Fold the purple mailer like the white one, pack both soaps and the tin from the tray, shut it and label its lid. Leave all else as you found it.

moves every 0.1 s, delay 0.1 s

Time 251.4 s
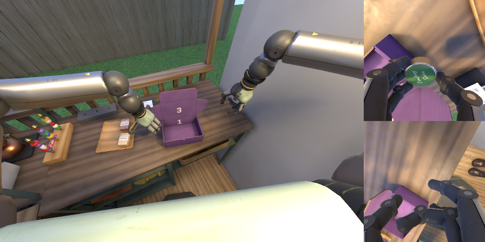C553 R558616361487599511572517433006t500455645i523515647m500479598r477514647e620535302 L460636346511598519413500549046t500527648i523469653m500463649r477474650e385549302 E493553

L549500515500472500500e561482530
L549501514500471500500e566480525
L549501514501471500500e566485519
L546502514501473500500e566488513
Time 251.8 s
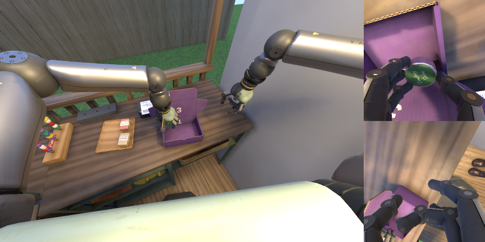C553 R558615361487599511572517433006t500455645i523515647m500479598r477514647e619535302 L481636353502598522400500508046t500527648i523469653m500463649r477474650e411543315 E493553

L535512510500480499500e552499508
L522520506500487499500e533507504
L508516502500493499500e516507502
Le505502500
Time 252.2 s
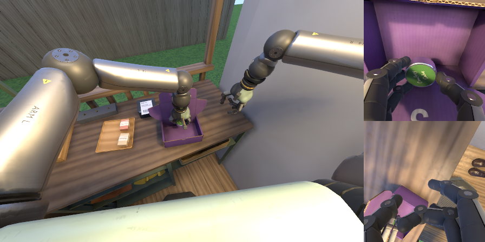C553 R558616361487599511572517433006t500455645i523515647m500479598r477514647e619534302 L494642357495598521402500481046t500527648i523469653m500463649r477474650e433543319 E493553

L499500499
hold
L500502499
L499514499501500500500
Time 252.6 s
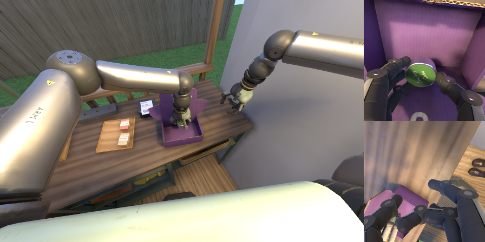C553 R558615361487599511572517433006t500455645i523515647m500479598r477514647e619535302 L495642358496598521402500480046t500527648i523469653m500463649r477474650e434545319 E493553

L498526499
L498529499
L498525499
L499522499
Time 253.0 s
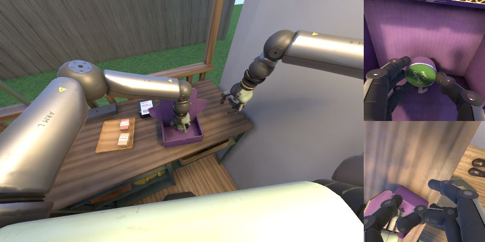C553 R558616361487599511572517433006t500455645i523515647m500479598r477514647e619535302 L494652358496597522402500480046t500527648i523469653m500463649r477474650e435550320 E493553

L499519499
L499514499
L499510498
L499507498
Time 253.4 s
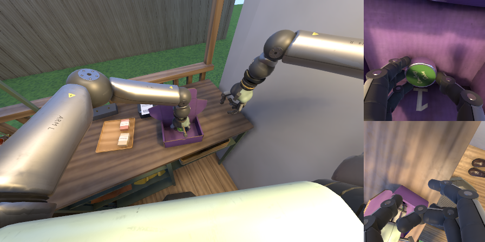C553 R558616361487599511572517433006t500455645i523515647m500479598r477514647e619535302 L495659358496597522402501480046t500527648i523469652m500463649r477474650e436556320 E493553

L498507499500501501500i500503500
Li500502500
hold
Lt500504499i500490500m500491500r500490500
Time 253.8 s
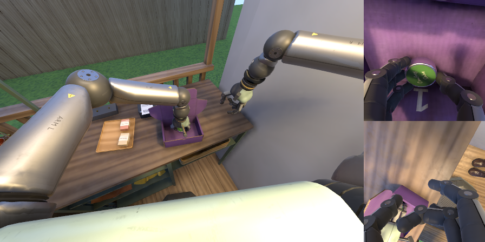C553 R558616361487599512572517433006t500455645i523515647m500479598r477514647e619535303 L495659358497597522402501481046t500527648i523469652m500463649r477475650e436556320 E493553

Lt500517498i500484500m500484499r500484501
L499506498i500484500r500484501
Lt500518498i500484500m500491499r500484500
Lt500509499i500484500m500501500r500489499
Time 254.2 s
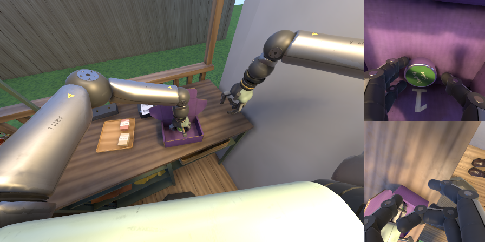C553 R558616361487599511572517433006t500455645i523515647m500479598r477514647e619535303 L494659358497598522402501481073t500539647i523466651m500449648r477460651e436556320 E493553

Lt500502500i500484500m500505501r500495499
Lt500498501i500484500
Lt500497501i500484500m500504501r500501500
Li500486499m500502500
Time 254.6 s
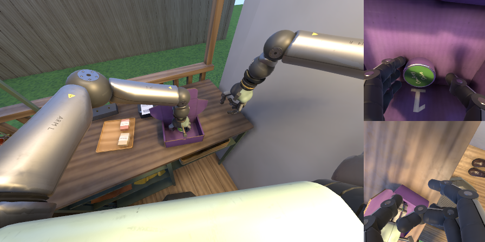C553 R558616361487599511572517433006t500455645i523515647m500479598r477514647e619535303 L494659358497597522402501481074t500544647i523459650m500453649r477453650e436556320 E493553

Li500490500
Li500496501
Li500502502
Li500506502
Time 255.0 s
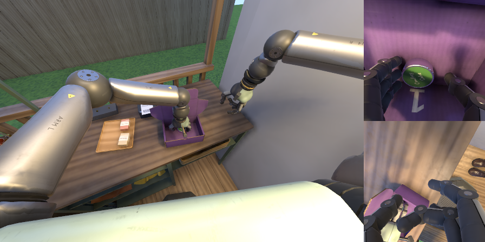C553 R558616361487599511572517433006t500455645i523515647m500479598r477514647e619535303 L495659358497597522402501481070t500542647i523455650m500454649r477454650e436556320 E493553

L499503498i500506502
L499492498i500506502
L498479498
L499464499t500498499i500498499m500499499r500500499e499471499
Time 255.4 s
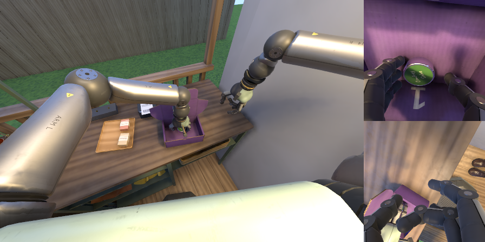C553 R558616361487599511572517433006t500455645i523515647m500479598r477514647e619535302 L495657358497597522402501481070t500542647i523460653m500454649r477454650e435555320 E493553

L498457497t500496499i500494498r500499498e497467498
L492460494t500495499m500498499r500498498e490471497
L484469489499500500500t500496499i500494498m500499499r500499498e484470495
L472483483498501500500t500497499i500494497m500499499r500499498e474469492
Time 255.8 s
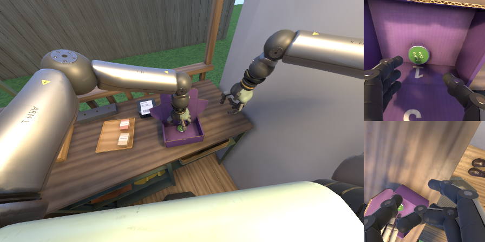C553 R558615361487599511572517433006t500455645i523515647m500479598r477514647e619535302 L492640356496597522402500481068t500539646i523456651m500453648r477453648e432544319 E493553

L462494477497502500500i500494497
L457499474497502500500i500496497m500499499
L456500473497502500500i500500498
L457500474497502500500e459491485
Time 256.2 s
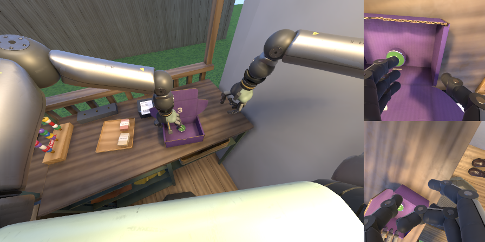C553 R558615361487599511572517433006t500455645i523515647m500479598r477514647e619535302 L476636346497598519401500483066t500536645i523451648m500453647r477453647e417536316 E493553

L458499474497502501500
L458499473497502501500
L457500473497502500500
L457500474497502500500
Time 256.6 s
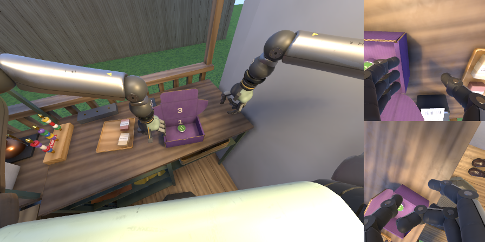C553 R558616361487599511572517433006t500455645i523515647m500479598r477514647e619535302 L458636335497599515401499486066t500536645i523452647m500452647r477453647e399535308 E493553

L457500475497502500500e462495471
L458500482497502500500
L459500492497502501500
L459501507497502501500
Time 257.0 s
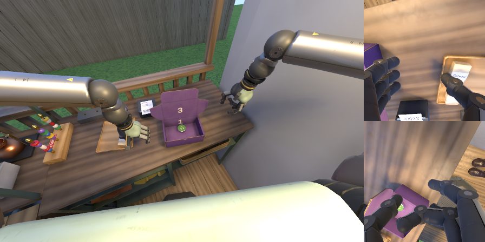C553 R558615361487599511572517433006t500455645i523515647m500479598r477514647e620535302 L440635326498599511401499490067t500536645i523452647m500452647r477453647e381534296 E493553

L461501522497502500500
L464503528497502500500
L468507525497502501500e499498498
L479517516e500505502
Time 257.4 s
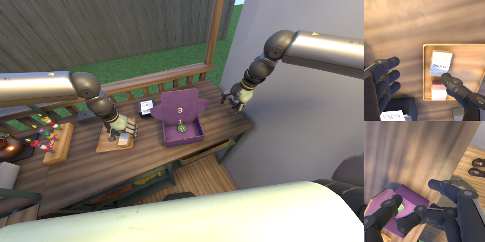C553 R558615361487599511572517433006t500455645i523515647m500479598r477514647e620535302 L423636335498600506400498493067t500536645i523452647m500452647r477453647e373536288 E493553

L491524507e501513505
L497519501
hold
hold
